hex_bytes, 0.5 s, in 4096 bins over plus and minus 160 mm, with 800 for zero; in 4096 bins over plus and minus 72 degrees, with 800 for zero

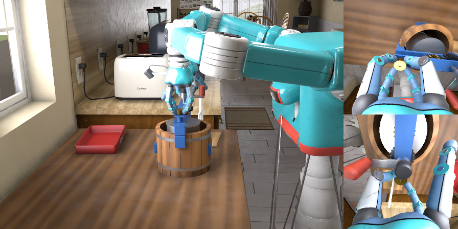R 37 314 1320, 0 100 1, -66 -1 75, 25, tips 0 -19 123, 94 0 110, 0 20 123, -95 0 110. L 15 314 1155, 0 100 0, -70 0 72, 24, tips 0 18 123, 20 0 123, 0 -19 123, -18 0 123. Base. Camera 534, -1 28 96, 100 3 0

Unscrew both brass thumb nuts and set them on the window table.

7FB8038087FF801490F728008D67877A18008498006E376586680085B8038058007FB80048EF468007937C375280079C8008B779C8AA800798800800800
